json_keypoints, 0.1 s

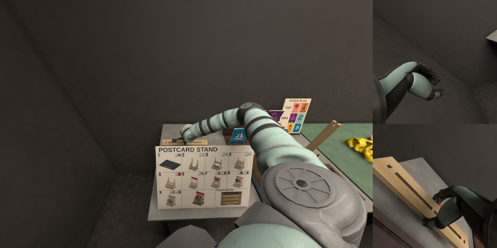R 540 -346 64, 0 0 -100, 86 -51 0, 42, tips 12 11 104, 21 65 105, 6 65 105. L 451 323 439, 26 -5 -96, -93 25 -26, 18, tips 13 -24 105, 20 -54 105, 6 -54 105. Base. Head -33 38. Camera 90 -47 672, 63 -43 -64, -54 -84 3
{"right": {"points": [539.3, -346.1, 183.5, 513.1, -330.7, 63.4, 566.4, -362.0, 63.7], "thumb": [12.2, 10.7, 104.3], "index": [20.5, 64.9, 105.2], "middle": [5.6, 65.3, 105.0]}, "left": {"points": [419.6, 329.1, 554.8, 433.2, 327.9, 434.1, 468.3, 318.5, 444.0], "thumb": [12.6, -24.2, 104.6], "index": [19.8, -54.3, 105.2], "middle": [5.8, -54.5, 105.1]}, "base": [0.0, 0.0, 0.000], "head": [-0.575, 0.659]}

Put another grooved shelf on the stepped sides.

{"right": {"points": [537.0, -349.7, 224.0, 517.6, -340.9, 103.5, 559.5, -363.1, 104.5], "thumb": [13.3, 20.7, 103.5], "index": [20.0, 59.6, 104.4], "middle": [5.5, 61.1, 104.2]}, "left": {"points": [419.3, 329.4, 554.9, 433.0, 328.1, 434.2, 468.1, 318.7, 444.2], "thumb": [12.6, -24.3, 104.6], "index": [19.8, -54.0, 105.4], "middle": [5.8, -55.3, 105.1]}, "base": [0.0, 0.2, 0.001], "head": [-0.573, 0.660]}
